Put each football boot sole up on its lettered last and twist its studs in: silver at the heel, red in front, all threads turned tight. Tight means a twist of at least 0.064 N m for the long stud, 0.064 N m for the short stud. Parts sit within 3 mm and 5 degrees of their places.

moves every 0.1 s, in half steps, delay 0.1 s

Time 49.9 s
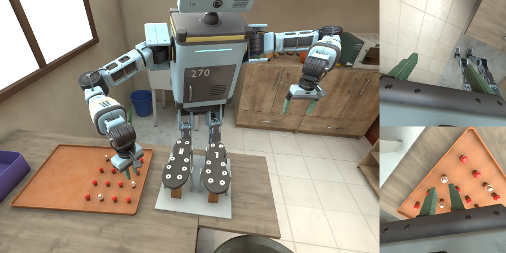C538 R443675384500600500445500417026e400604446 L620632444500600500400500499100e663569508

hold
hold
hold
R498520499
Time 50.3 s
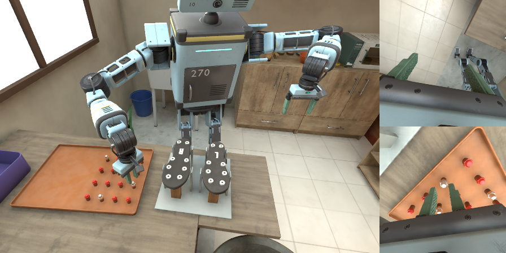C538 R443676384500600500446500416026e401605446 L620632444500600500400500499100e663569508

R496538499
R497542500
R498532499
R500518500
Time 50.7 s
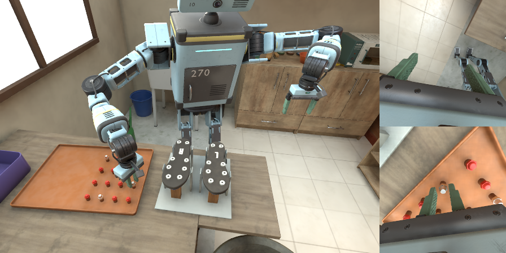C538 R442684383500600500445500416026e402608445 L620632444500600500400500499100e663569508

hold
hold
R500500500500500500474
hold
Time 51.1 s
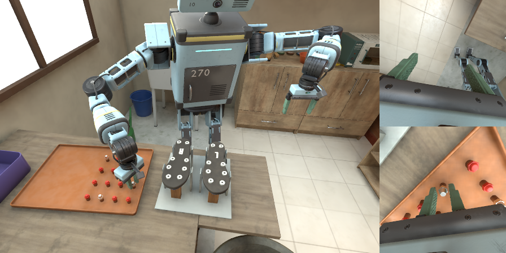C538 R442685383500600500445500416022e402608445 L620632444500600500400500499100e663569508

hold
hold
R500494500
R503468502
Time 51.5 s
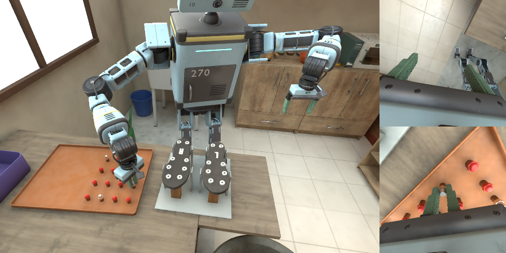C538 R442684383500600500445500416016e402608445 L620632444500600500400500499100e663569508

R508438503498498499500
R516414505500492500500
R527404508500486500500
R536402509501482498500
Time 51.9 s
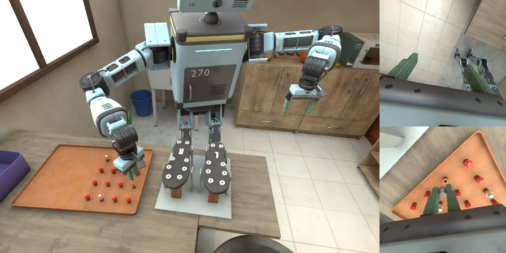C538 R447664385500600499452499412016e399602446 L620632444500600500400500499100e663569508

R539404511503482500500e502466487
R548418516502476501500
R560434520500470500500
R568460523501466498500
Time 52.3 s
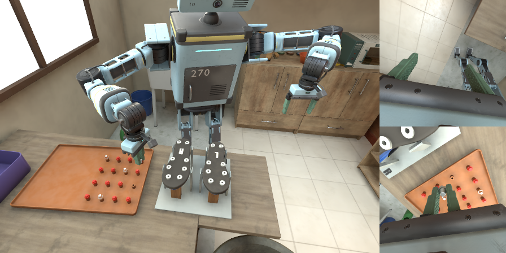C538 R456649389500600499467499405016e401597443 L620632444500600500400500499100e663569508

R572482524501464498500
R574494525500464500500
R574498525500466500500
R574500525501464498500
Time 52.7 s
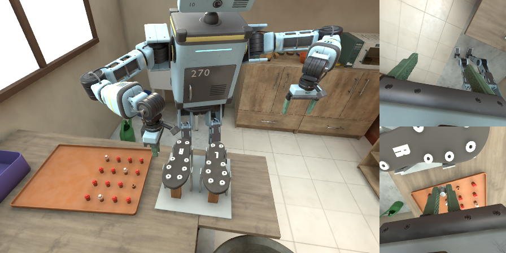C538 R475646395500600500498500400016e408598437 L620632444500600500400500499100e663569508

R574500525501464498500
R571500525500464500500
R571500525500464500500e547500470
R574500525500464500500
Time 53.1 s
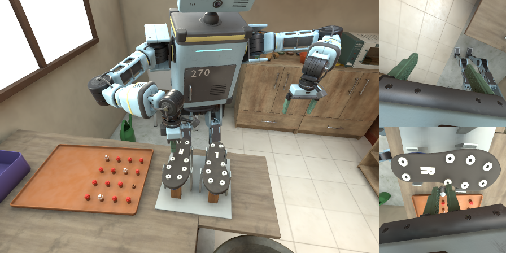C538 R488646400500600500522500403016e418600430 L620632444500600500400500499100e663569508

R574500525500464500500
R574500525500464500500
R574500525501464498500
R572500527501464498500
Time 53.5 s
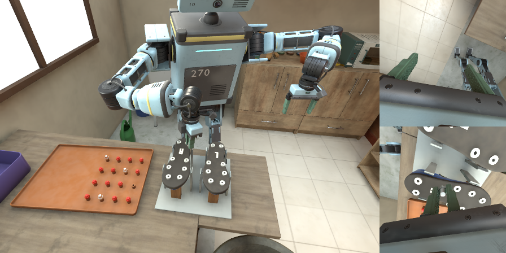C538 R507646407500600500552500414016e430601425 L620632444500600500400500499100e663569508

R572500527500464500500
R574500525500464500500
R574500525500466500500
R572496527500466500500
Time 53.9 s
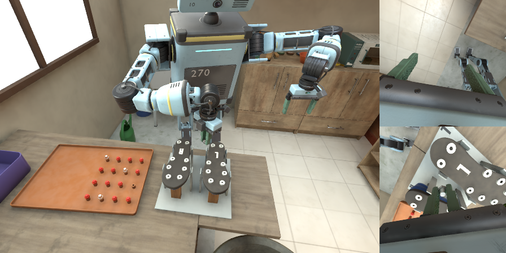C538 R521646412500600500571500429016e445602421 L620632444500600500400500499100e663569508

R569492524500466500500e564488491
R557490520500470497500
R542492514500478497500
R521498508500488500500
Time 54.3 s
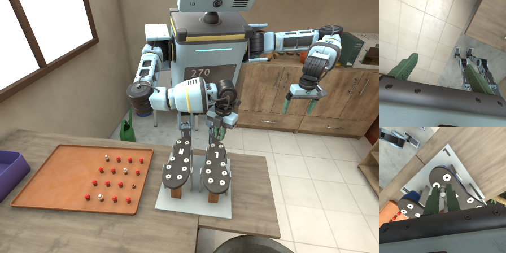C538 R534645417500600500585499447016e457600419 L620632444500600500400500499100e663568508

R508498503
hold
hold
R501520496
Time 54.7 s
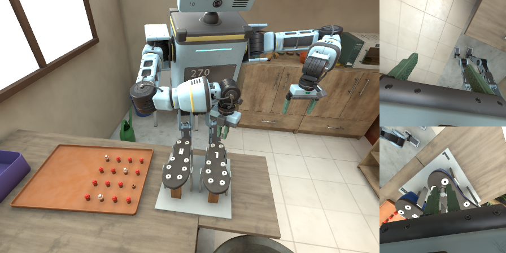C538 R535644417500600500586500448016e458600419 L620632444500600500400500499100e663569508

R503540492
R502542494
R501530496500500500500
R500524497
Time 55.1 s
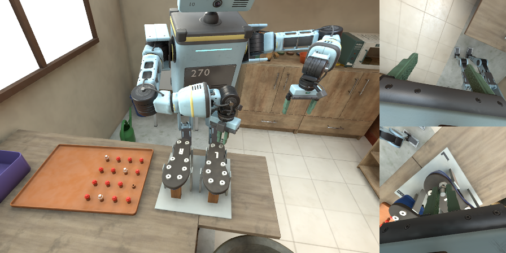C538 R535653415500600500585500448016e458604420 L620632444500600500400500499100e663569508

R501520498500504500500
R500512500500530500500
R500504500500562500500
R500502500500586500500
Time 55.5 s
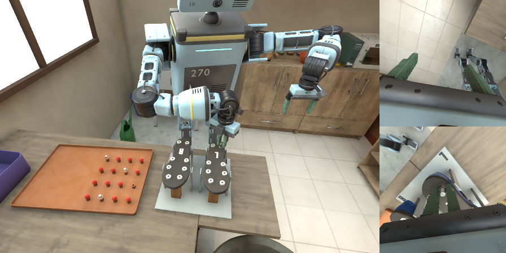C538 R535655415500600500564500423016e459606421 L620632444500600500400500499100e663569508

R500502500500600500500
R500502500499604502500e502512504
R500500500499606502500
R500500500497608500500
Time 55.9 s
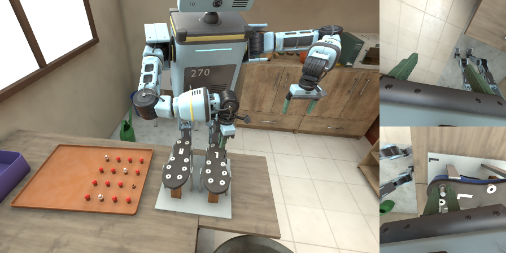C538 R535655415500600500500500400016e459610422 L620632444500600500400500499100e663569508

R500500500497608500500
R500500500498606499500
R501500498497606500500
R501500498499606502500e505516506
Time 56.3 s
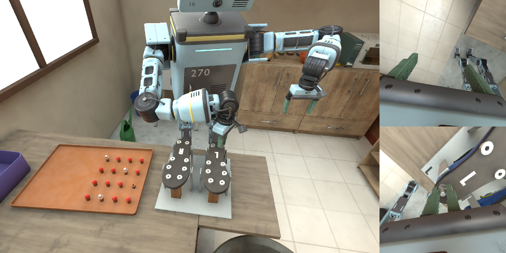C538 R535655415500600500427500432016e460615424 L620632444500600500400500499100e663569508

R501500498497606500500
R498500499497600500500e496488495
R498498499497592500500e492470487
R498498499497580500500e493472490
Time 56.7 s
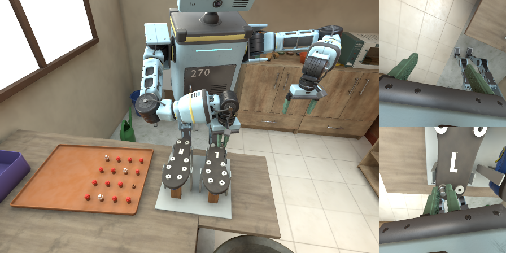C538 R535655415500600500400500501016e460613423 L620632444500600500400500499100e663569508

R500500500498566499500e495480494
R500498500500552500500
R497500500500538500500
R500500500500520500500
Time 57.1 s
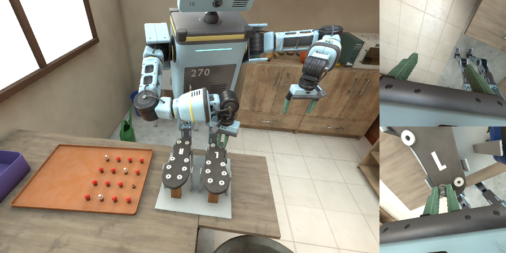C538 R535655415500600500409500541016e459612423 L620632444500600500400500499100e663568508

hold
R500500500500502500500
hold
hold
R498500499500510500500
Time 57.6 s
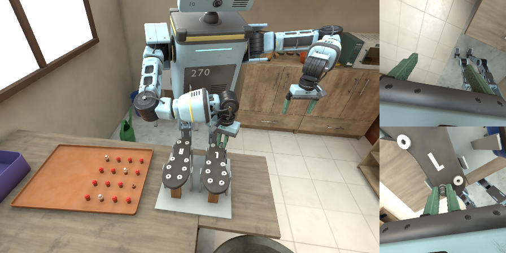C538 R535655415500600500410500544016e459612423 L620632444500600500400500499100e663568508

R498500499500518500500
R500500500500514500500
hold
hold
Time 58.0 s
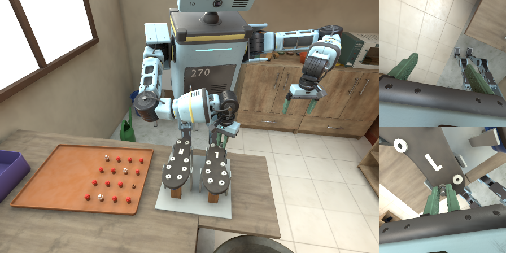C538 R535655415500600500414500551016e459613423 L620632444500600500400500499100e663568508

R500500500500500500510
R498500499500500500509
hold
hold
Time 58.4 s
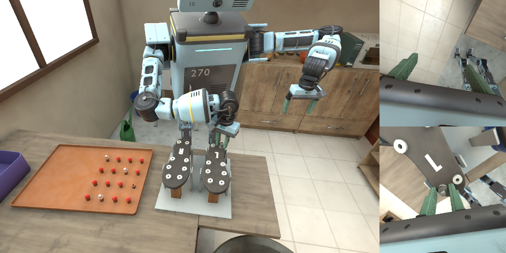C538 R535655415500600500414500551025e459613423 L620632444500600500400500499100e663568508

R499496502
R491474498500498500500e493474490
R478454496500492500500e478448483
R452458494500480500500e451456489
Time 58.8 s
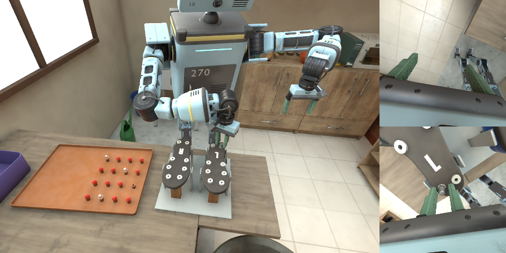C538 R533650414500600500413500549025e457607421 L620632444500600500400500499100e663569508

R429474492502470501500e431476499
R416490490502466501500e420488507
R414494488500464500500
R413498490503464500500
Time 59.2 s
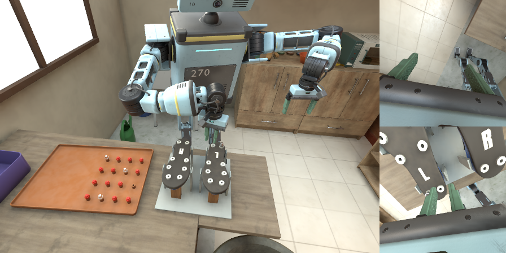C538 R518646412500600499404500529025e440603422 L620632444500600500400500499100e663569508

R414500491503464500500
R414500491502464501500
R413500490502464501500
R413500490500464500500
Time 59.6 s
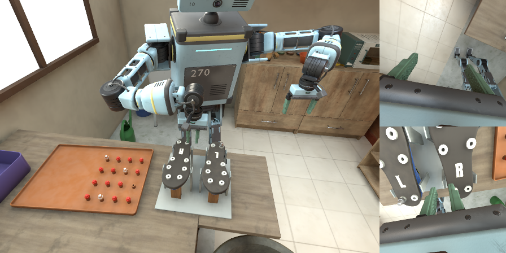C538 R499646410500600500400500502025e422601429 L620632444500600500400500499100e663569508

R413500490500464500500
R414500491502464501500
R416502490502464501500
R416502490500464500500e441478546
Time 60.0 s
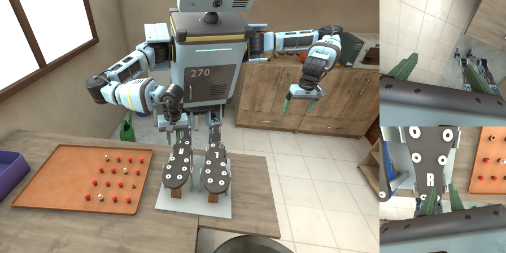C538 R480646408500600500403500474025e407598438 L620632444500600500400500499100e663569508

R413504490500464500500
R413510490502464501500
R413520490502464501500
R413528490500464500500
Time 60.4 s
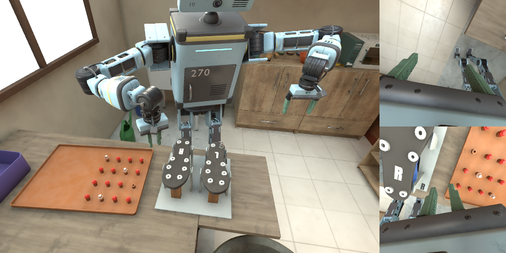C538 R460648406500600500414500448025e395595449 L620632444500600500400500499100e663569508

R414536491500464500500
R418548493500466500500
R423560493500470500500
R430572493502472501500
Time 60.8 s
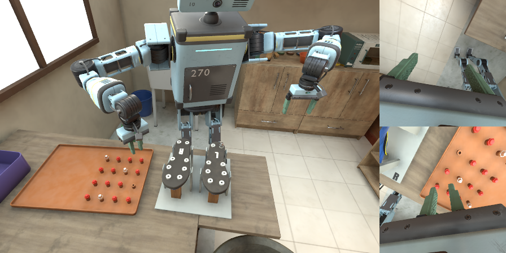C538 R440660403500600500433500426025e388594459 L620632444500600500400500499100e663569508

R442580494500474500500
R456572495500480500500
R468554496500488500500
R483530500500494500500
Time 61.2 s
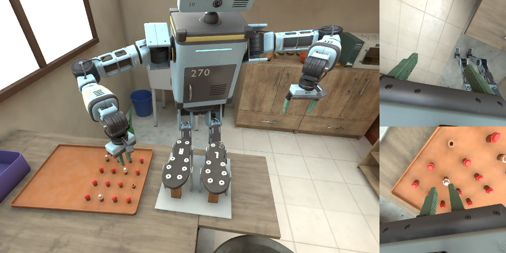C538 R430675402500600501445501417025e387596461 L620632444500600500400500499100e663569508

hold
hold
hold
R503520500499500502500
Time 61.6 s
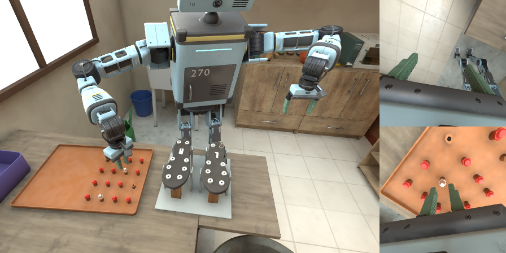C538 R429676402500600501445501416025e387596461 L620632444500600500400500499100e663569508

R503540500
R503544500
R500534500
R500518500
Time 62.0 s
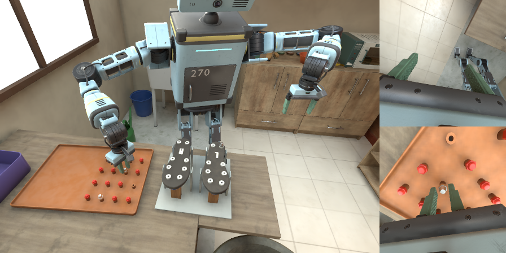C538 R429684402500600500445500416025e389600460 L620632444500600500400500499100e663569508

hold
hold
R500500500500500500475
hold
hold
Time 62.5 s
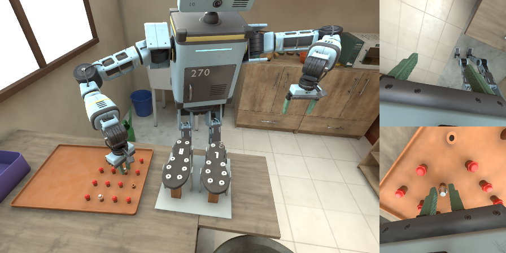C538 R429685402500600500445500416016e389600460 L620632444500600500400500499100e663569508

hold
R502496501
R504468501498498499500
R510434500498496499500
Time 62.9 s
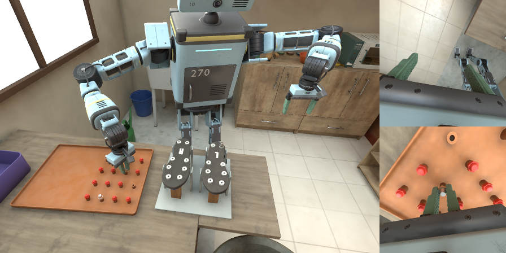C538 R430682402500600500446500416016e388599460 L620632444500600500400500499100e663569508

R525412504500488500500
R541404505502482501500
R554406505502476501500
R562416507501472498500
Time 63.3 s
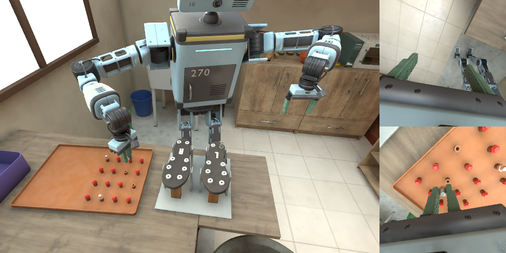C538 R438662403499600499457499410016e388594460 L620632444500600500400500499100e663569508

R570436510501468498500e518492469
R579456511503464500500
R580466510502462501500
R582472511500462500500
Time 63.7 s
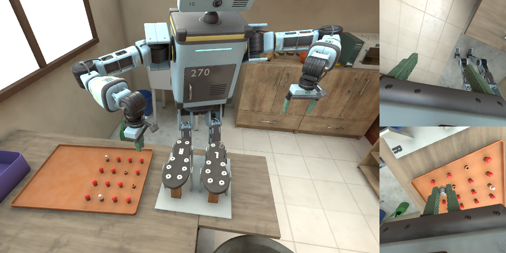C538 R454650406499600500483500401016e393594452 L620632444500600500400500499100e663568508

R582476511501462498500
R580484513501462498500
R579492511500464500500
R579498511500464500500e550508453
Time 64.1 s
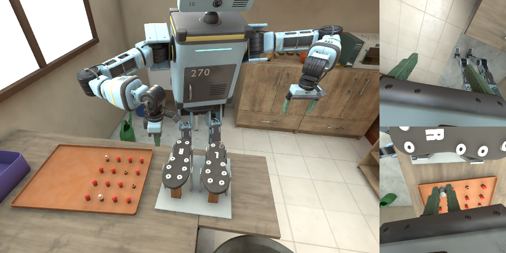C538 R472647409500600500512500401016e403597441 L620632444500600500400500499100e663568508

R579500511501462498500e555506453
R579500511501462498500e558508456
R580500513500464500500
R580500513498464499500
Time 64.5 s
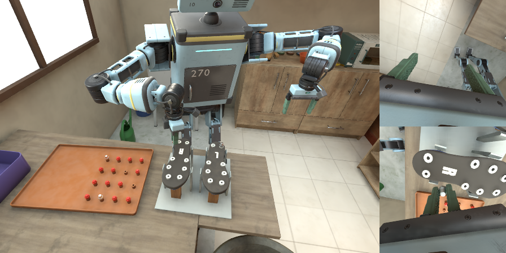C538 R490647411500600500540500408016e416599431 L620632444500600500400500499100e663569508

R580500510498462499500
R580500510500462500500
R579500511500464500500
R580500513501464498500
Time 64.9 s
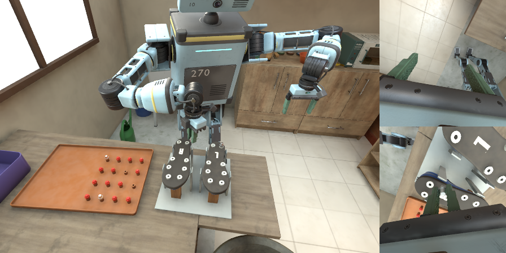C538 R507647414500600499565500424016e432601424 L620632444500600500400500499100e663569508

R580500513501462498500
R578500513500464500500
R563500509500470500500
R545500506500478500500
